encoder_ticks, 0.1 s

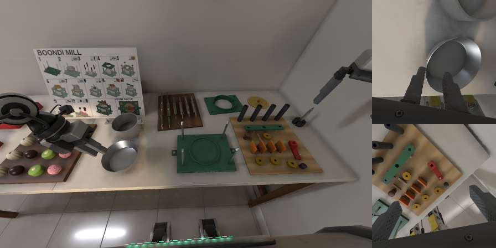R joints 91 87 -70 108 -83 111 -123, 340 -438 1081, 0 0 -100, -58 -82 0, 110. L joints 104 82 -118 122 -80 65 -144, 338 278 921, 1 -33 -95, 1 -95 33, 28. Torso joints 425. Base. Camera 118 -5 1295, 66 -4 -75, -6 -100 0
3085,3041,1257,3272,1103,3306,646,110,3229,2977,710,3439,1133,2787,415,28,425,0,0,2048

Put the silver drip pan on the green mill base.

3085,3041,1257,3272,1103,3306,646,110,3229,2978,710,3438,1134,2789,413,28,425,0,0,2048
